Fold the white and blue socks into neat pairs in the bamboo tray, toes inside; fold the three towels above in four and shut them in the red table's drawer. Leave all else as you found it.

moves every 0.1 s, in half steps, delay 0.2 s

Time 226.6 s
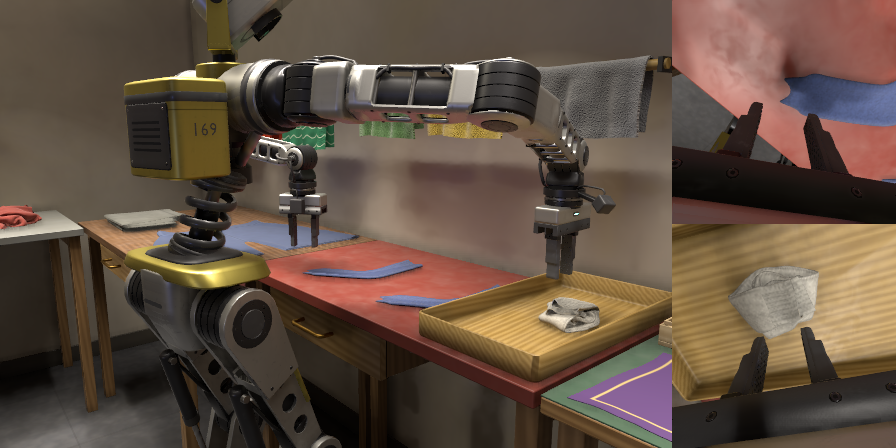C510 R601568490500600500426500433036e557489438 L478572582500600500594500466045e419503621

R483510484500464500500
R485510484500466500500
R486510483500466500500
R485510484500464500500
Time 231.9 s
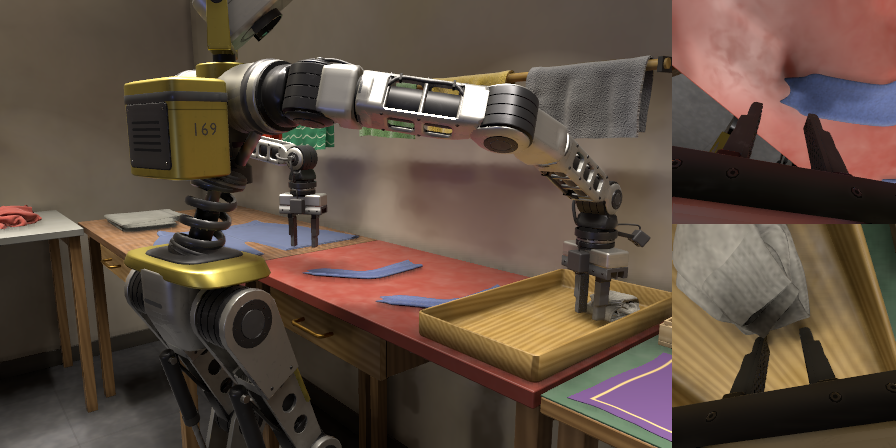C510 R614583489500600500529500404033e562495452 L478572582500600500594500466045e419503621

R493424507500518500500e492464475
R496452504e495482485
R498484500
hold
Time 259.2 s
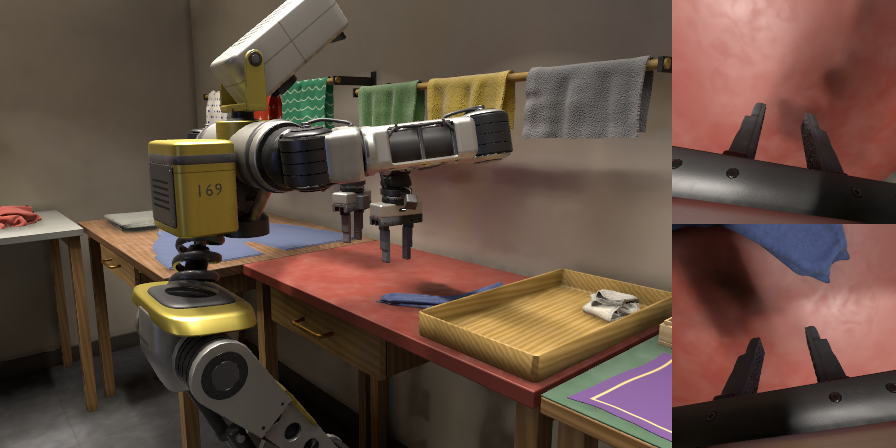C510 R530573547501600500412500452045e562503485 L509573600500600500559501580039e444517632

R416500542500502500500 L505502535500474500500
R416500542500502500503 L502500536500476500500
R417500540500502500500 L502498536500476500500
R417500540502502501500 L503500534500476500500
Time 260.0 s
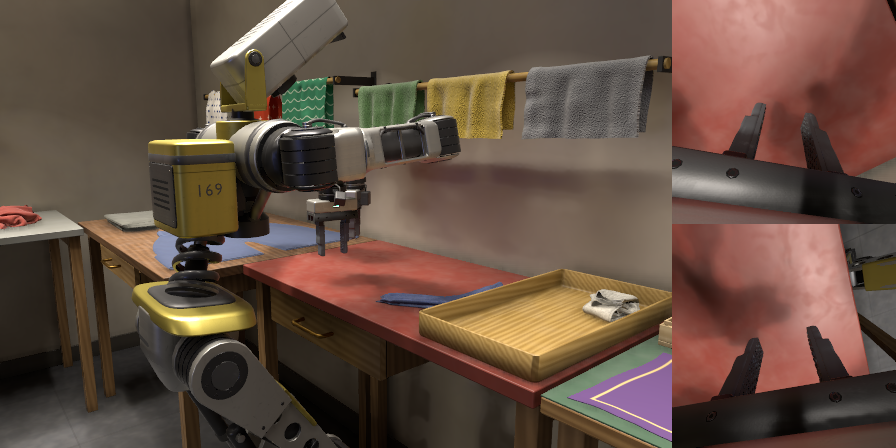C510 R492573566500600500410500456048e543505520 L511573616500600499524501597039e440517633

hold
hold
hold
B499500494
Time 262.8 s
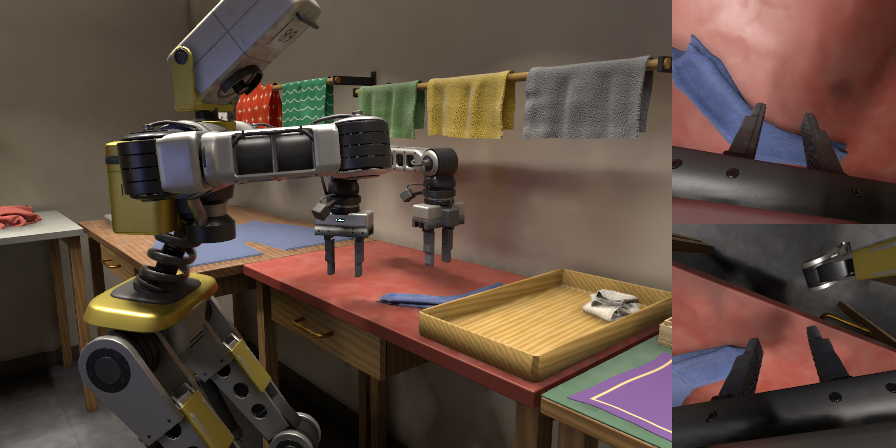C510 R503573518500600500405500532048e509506447 L554573538500600500583500556039e514517598

hold
B501500499
hold
B502500499
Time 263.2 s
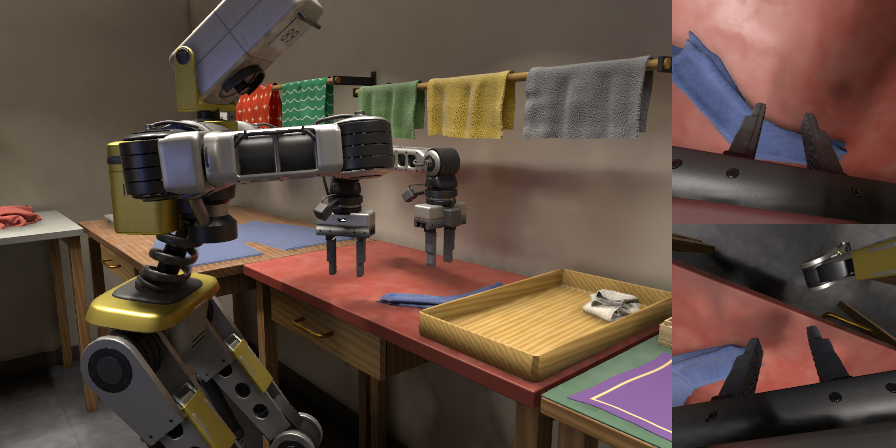C510 R504573518500600500405500532048e510506447 L555573538500600500583500555039e516517598

hold
B502500499
B503500499
B504500499
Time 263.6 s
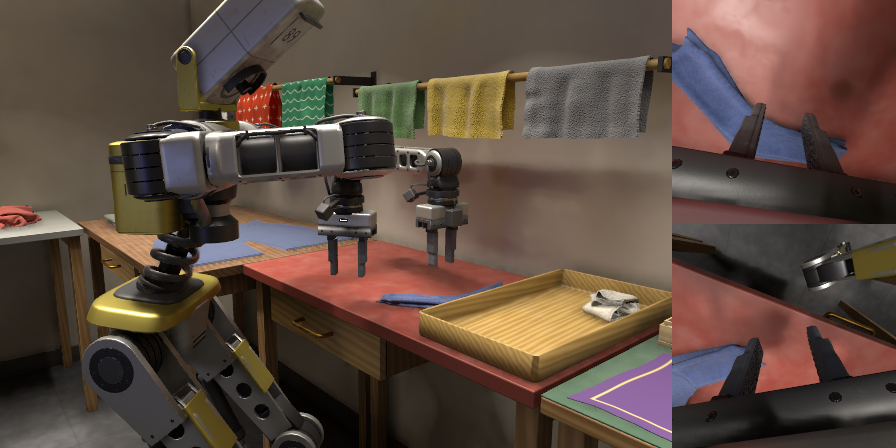C510 R505573518500600500405500533048e510506447 L556573537500600500583500555039e517517597

B504500500
B503500499
B503500499
B504500499
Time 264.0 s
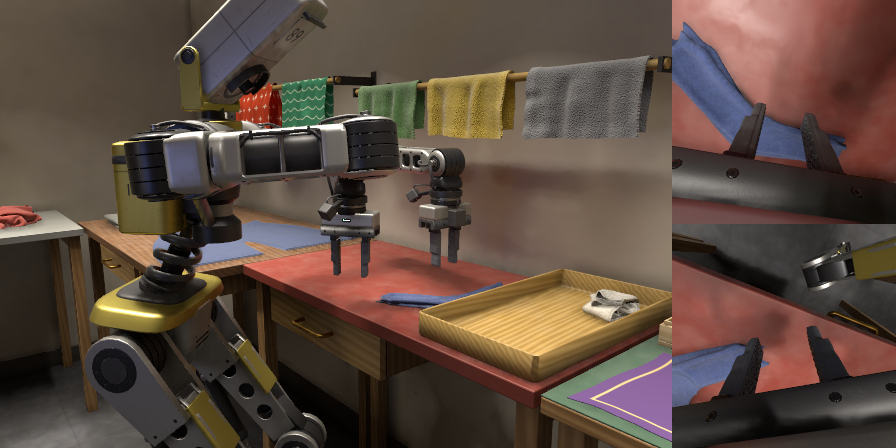C510 R506573517500600500406500533048e512506446 L558573537500600500583500555039e518517597

B505500499
B505500499
B505500498
B505500498
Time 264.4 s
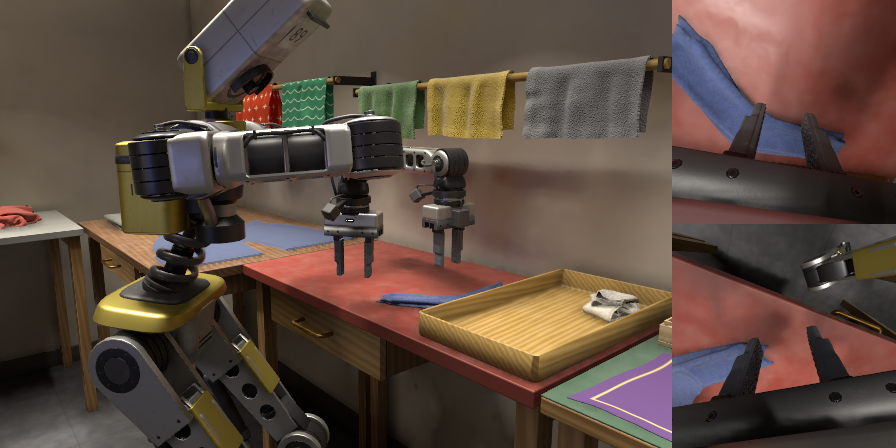C510 R508573517500600500406500533048e513506446 L560573536500600500584500555039e520517596

B505500498
B494500505
B488500510
hold
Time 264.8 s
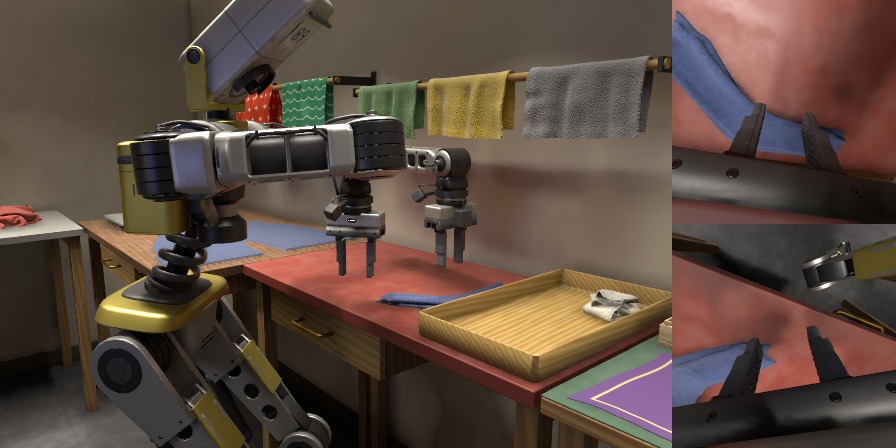C510 R508573517500600500406500533048e513506446 L559573536500600500583500555039e520517596

hold
hold
hold
hold
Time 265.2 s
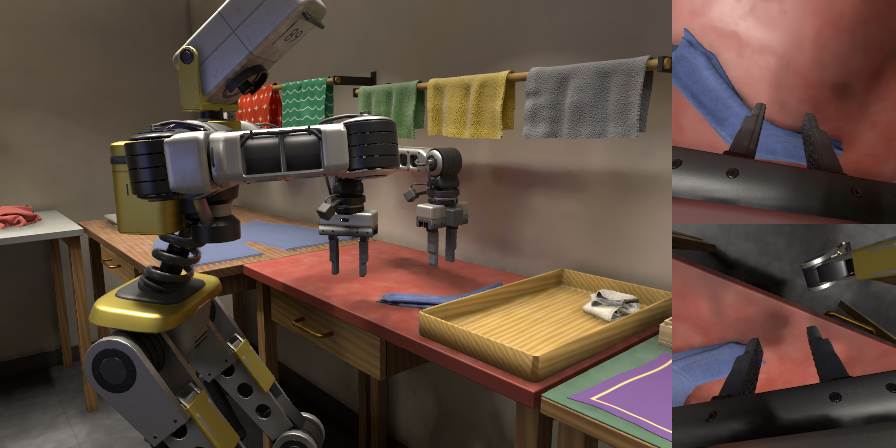C510 R506573518500600500405500532048e512506447 L557573538500600500583500556039e516517598

hold
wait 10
B497500501
B495500501
B495500501
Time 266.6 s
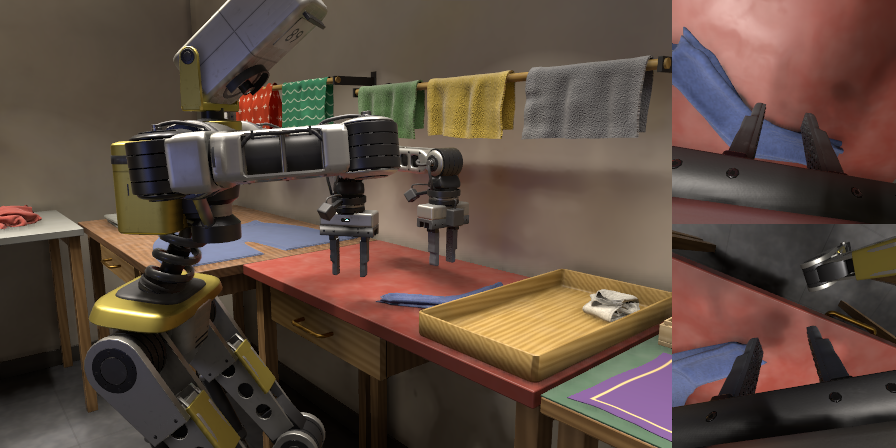C510 R505573518500600500405500532048e512506447 L556573538500600500583500556039e516517598

B497500501
B502500500 E507501
E526505
E555511
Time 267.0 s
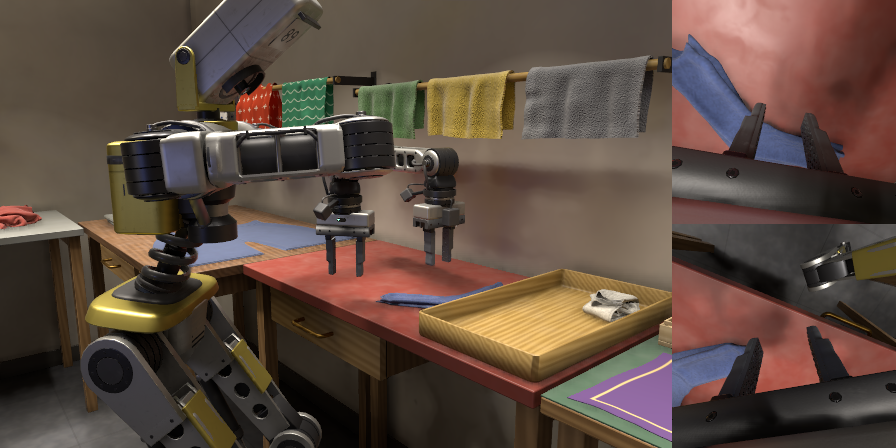C510 R504573519500600500405500531048e511506448 L555573539500600500583500556039e515517598

E587518
E617525
E639529
E653532
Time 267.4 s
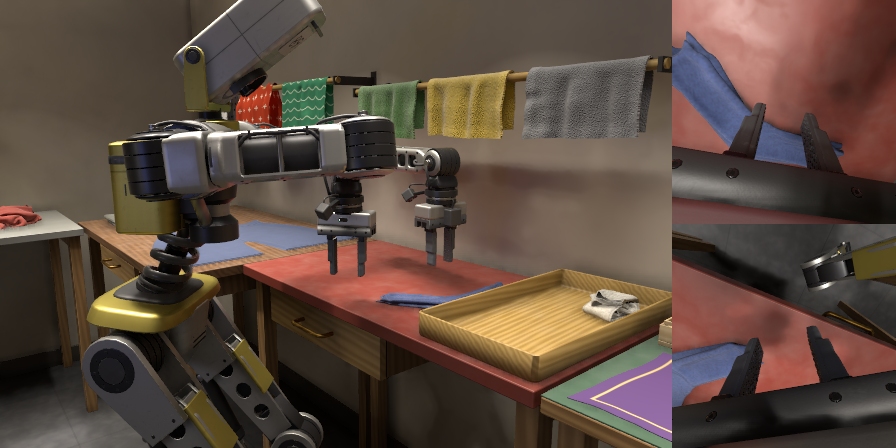C510 R504573519500600500405500531048e511506448 L555573539500600500583500556039e515517598

E657533
E651532
E635528
E611523
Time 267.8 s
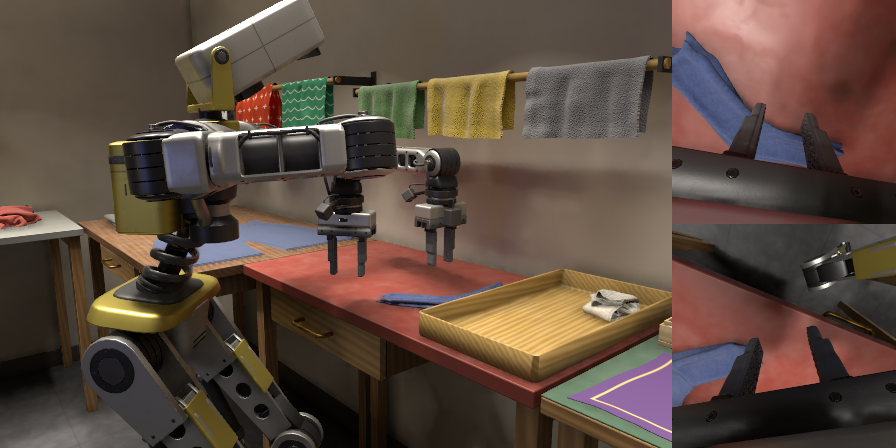C510 R504573519500600500405500531048e511506448 L555573539500600500583500556039e515517598

E579516
hold
hold
hold
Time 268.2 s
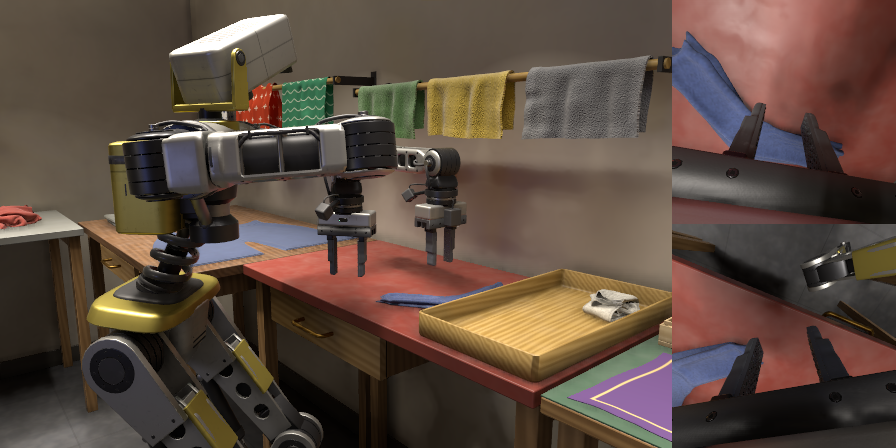C510 R504573519500600500405500531048e511506448 L555573539500600500583500556039e515517598

hold
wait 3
E497499
E480494
E451484
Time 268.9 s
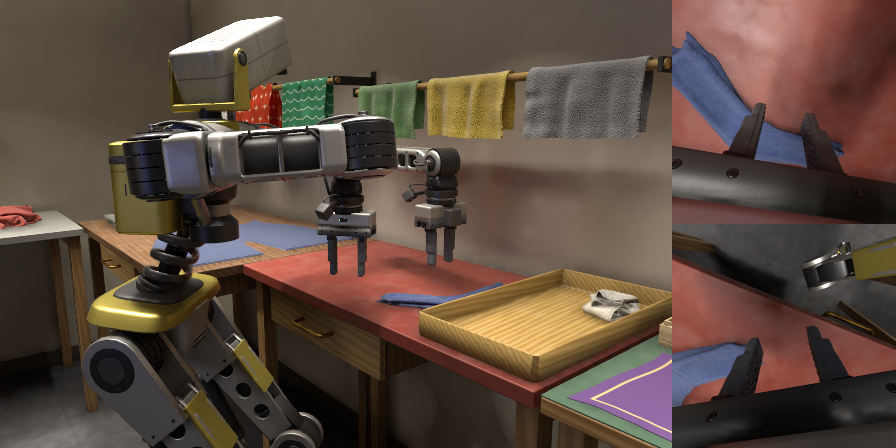C510 R504573519500600500405500531048e511506448 L555573539500600500583500556039e515517598

E416473
E385462
E364455
E355452
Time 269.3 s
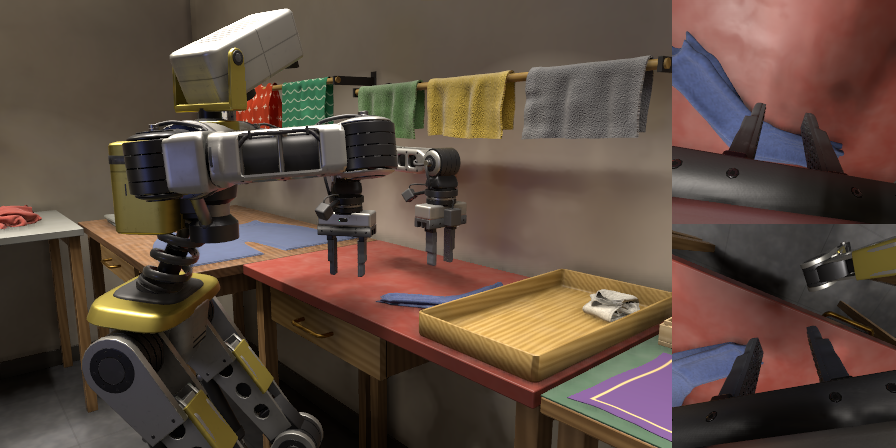C510 R504573519500600500405500531048e511506448 L555573539500600500583500556039e515517598

E359454
E376459
E405469
E441480
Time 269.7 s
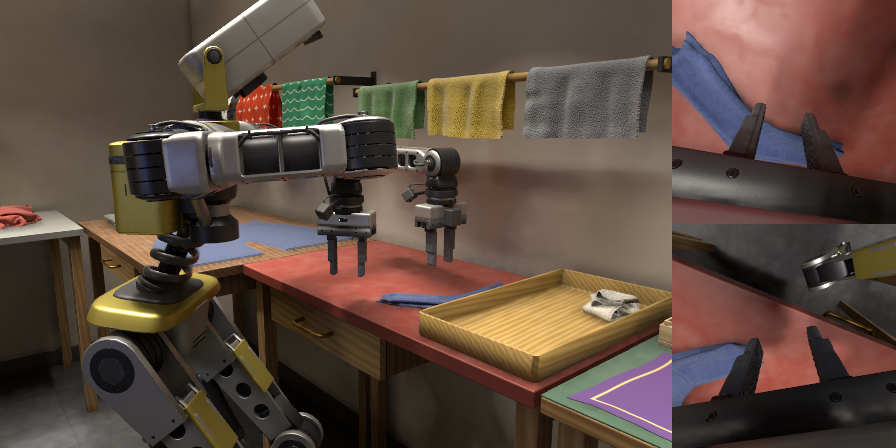C510 R504573519500600500405500531048e511506448 L555573539500600500583500556039e515517598

hold
hold
hold
hold
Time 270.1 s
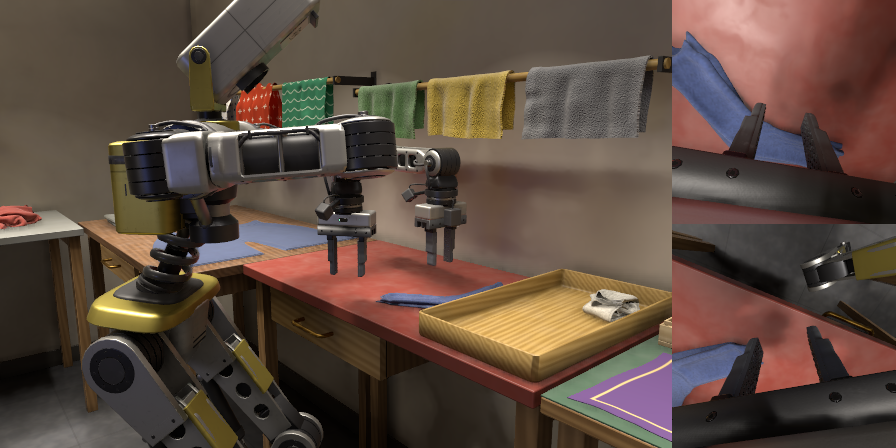C510 R504573519500600500405500531048e511506448 L555573539500600500583500556039e515517598

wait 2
R518504507 L534506494500500502503
R537510514498502498500 L569514489498500502500
R547512516498504496500 L583518486498498502500
R545512518498504496503 L583516488498498502500
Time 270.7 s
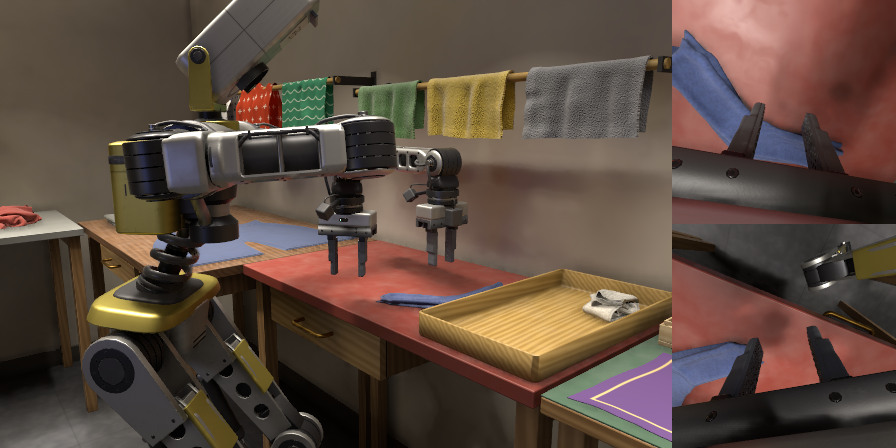C510 R507573520500600500405500532048e511506449 L560574538499600500583501556042e518518594

R543510518 L583516486
R543512516500502496500 L581518486498500500500
R536516510500502496500 L567516489498500502500
R526522503498502496500 L552516495498500502500
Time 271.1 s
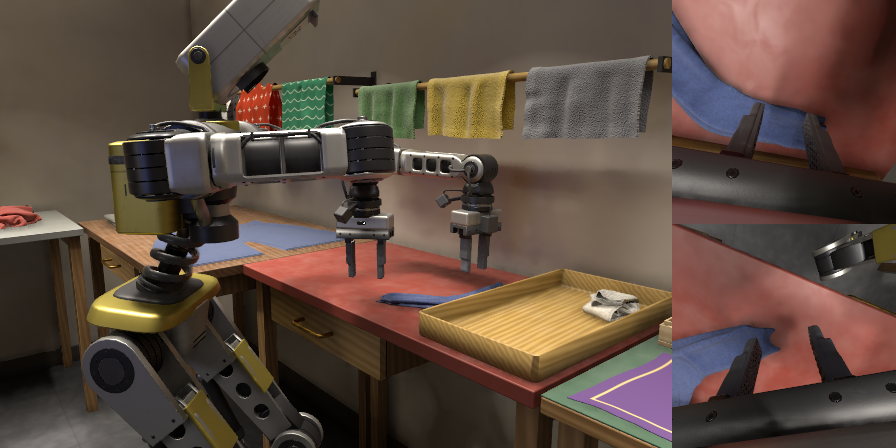C510 R515576523502600499406502534051e511508453 L575577536497600499582503557042e523519584

R522526499498502494500 L544518498498500502500
R520524499498502494500 L540518498498500502500
R512514501 L524510497
hold
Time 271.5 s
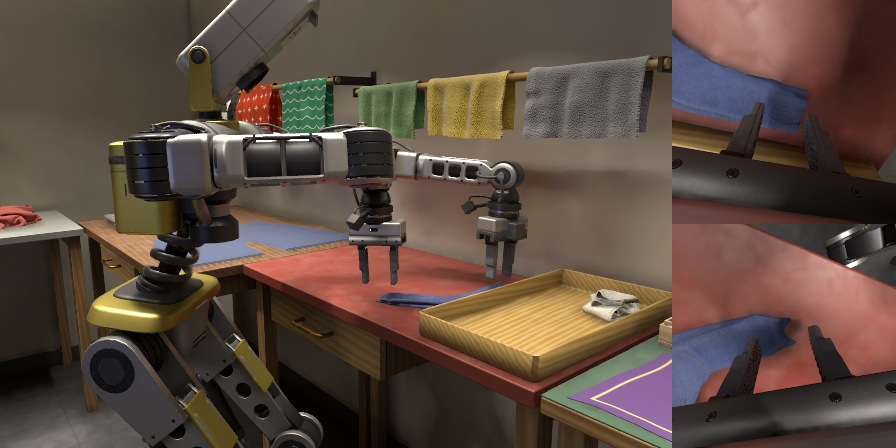C510 R522581524506600498407506535051e510510456 L589581534494600497582507557042e527520566

R500500500
hold
hold
hold
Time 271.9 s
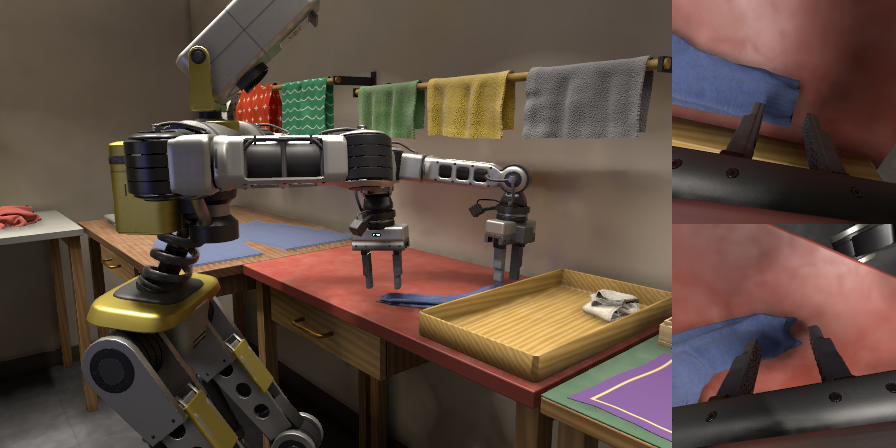C510 R524582524506600497407507536051e510511456 L591582534494600496582507557042e528520564

R502508504500498500500 L502510502
R504518508500494500500 L502518504
R504522510500494500500 L500522506
R504520510500494500500 L500520506
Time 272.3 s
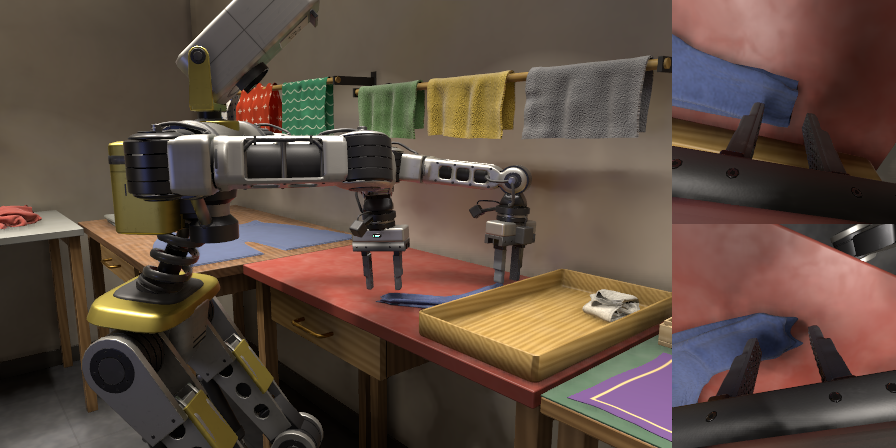C510 R524584525507600497406507534051e510512457 L591584534494600496582507557042e528521563

R504518506 L500518504
R502514502 L500514500
R500512500 L500512498
R500512500500500500493 L500512498500500500495
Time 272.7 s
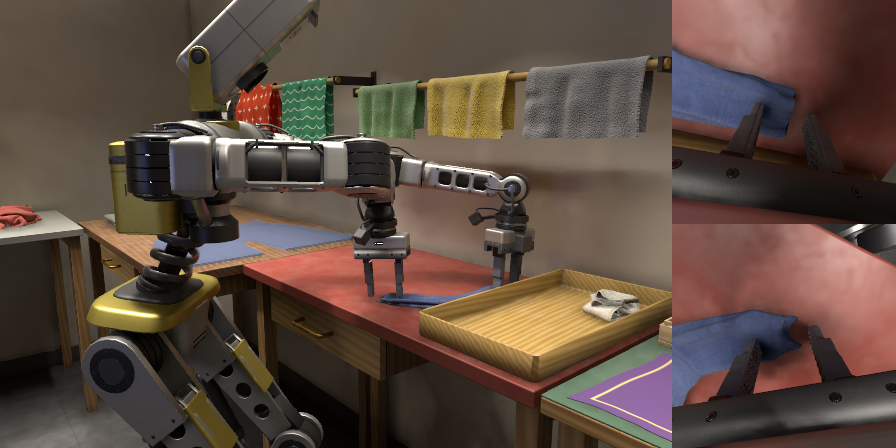C510 R525588526506600497405507531051e510514459 L591588535494600496582507557042e527523563

R502508498 L498508498
R504502498500500500494 L498504498500500500495
R506502498 L496504498
R506504498500500500494 L496504498500500500494
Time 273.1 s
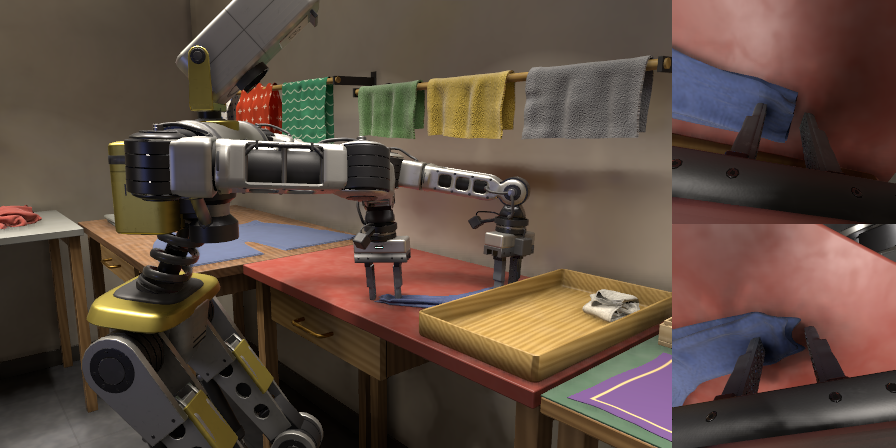C510 R525589526507600498405507531038e510515459 L591589535494600496582507557032e527524563

R506504496 L496504498
R506504496500500502493 L496504498500500500495
R506504496 L496504498
R504504498500500500494 L496504498500500500495
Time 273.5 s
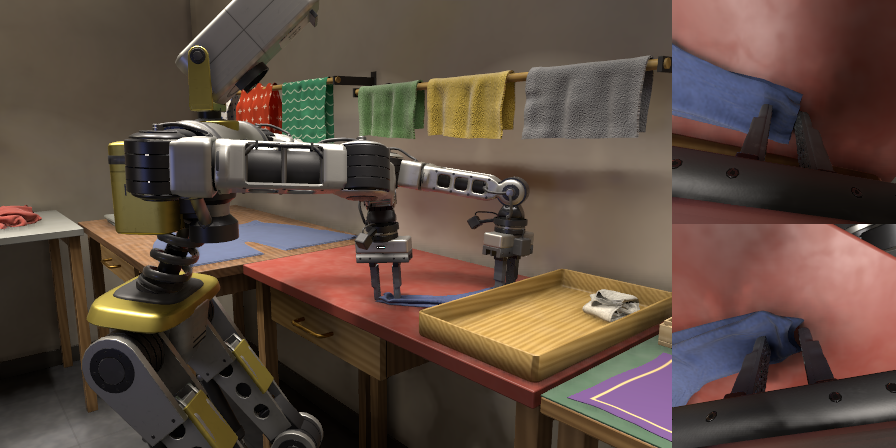C510 R526589526507600498405507531025e510515459 L590589534494600496582507557021e527524564

R506504496 L496504498
R506504496500500502494 L496504498500500500495
R506504496 L496504498
R506506496500500500495 L496506498500500500497
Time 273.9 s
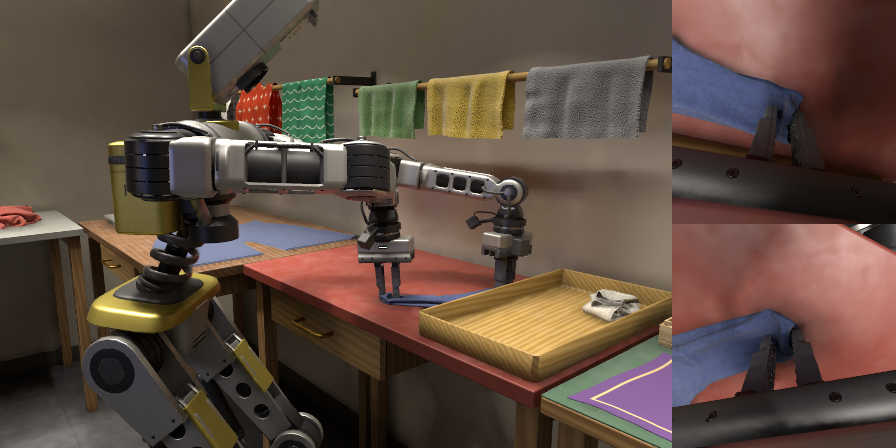C510 R527589525507600498405507531013e510515458 L589589534495600496582507557011e527524565

R506506496 L496506498
R506506496500500500495 L496506498500500502495
R508506496 L496506498
R506506496 L496506498
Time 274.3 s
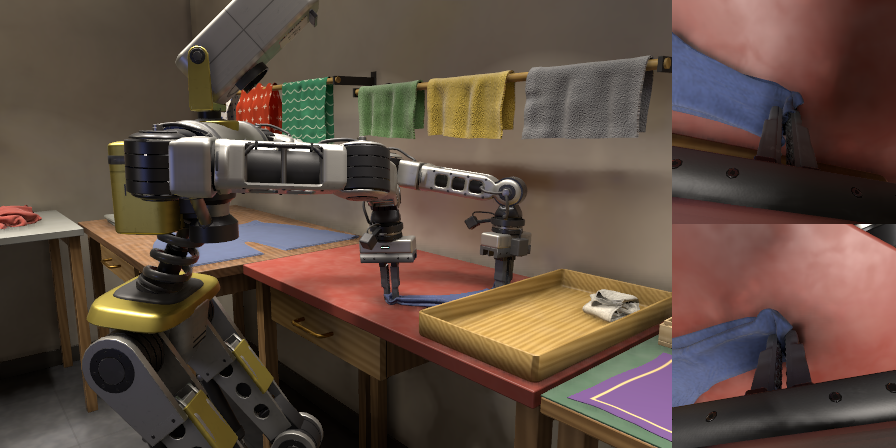C510 R528589525507600498405507531003e510515458 L588589533494600496582507557003e527524566

R504506496 L496506498500500500500
hold
hold
hold
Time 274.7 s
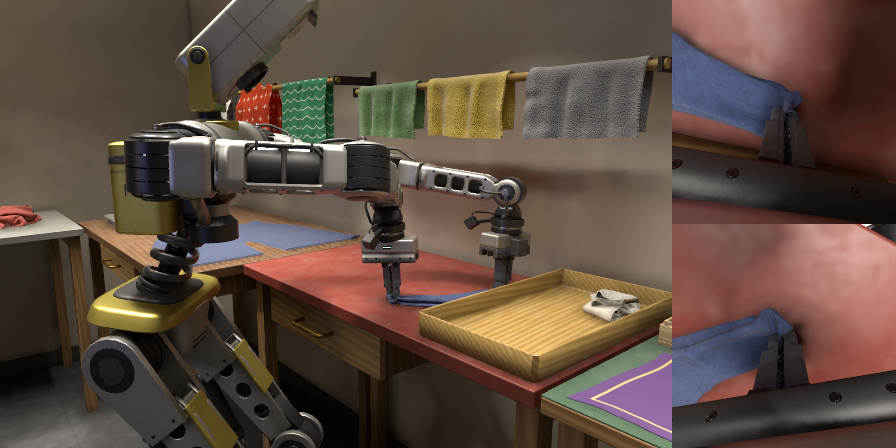C510 R529589525507600498405507531003e510515458 L588589533495600496582507557003e527524566

R502492498 L498492500
R502478498 L498478500
R500468498 L500468500
R498464500 L500464500
R498466498500500504500 L498466498498498496500
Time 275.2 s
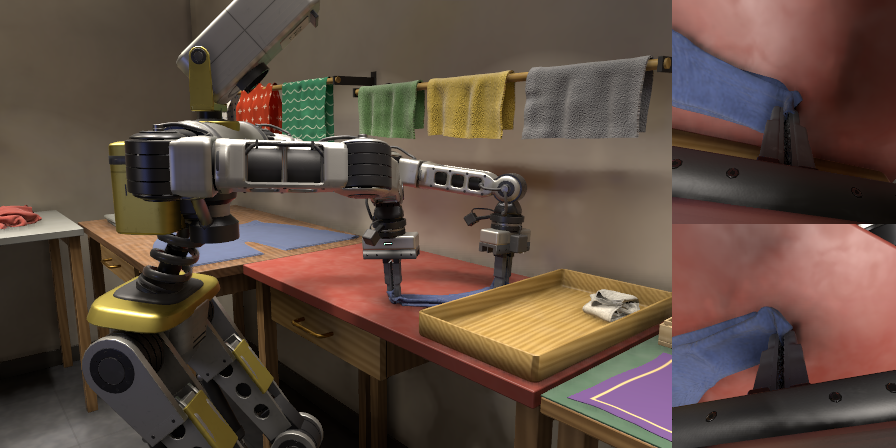C510 R529586525507600498405507531003e510514457 L588586533494600496582507557003e527523567

R496468498500500506500 L496468498496498492500
R496470496502500506500 L494470498496498490500
R494468496502500506500 L494468498496498490500
R494468496502500506500 L496468496494498490500
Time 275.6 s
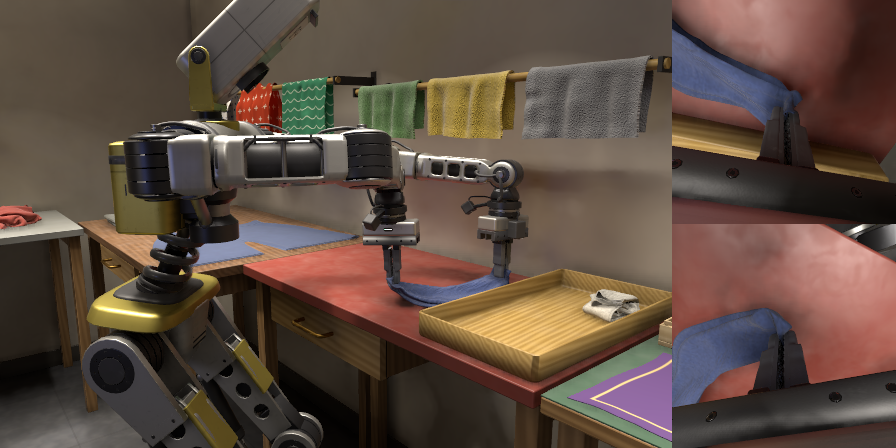C510 R528578524504600499405504531003e510510456 L587578532499600494581504558003e526519574

R494472498502500506500 L496470496494498490500
R498484498 L498482498
R500494500
hold
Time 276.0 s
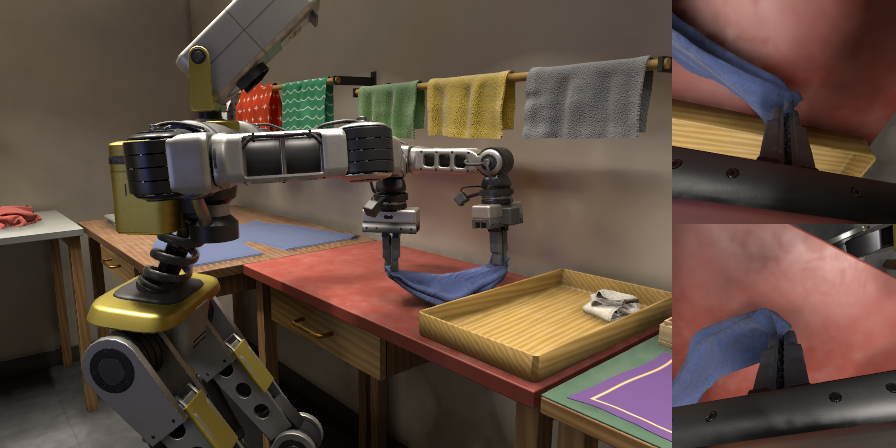C510 R527572523500600500405500531003e511507454 L586572532506599491581500559003e525517579

hold
hold
R498482496500498502500 L496484500498498498500
R494466492500496502500 L492466498494496496500
R492456490500496500500 L490454498492496494500
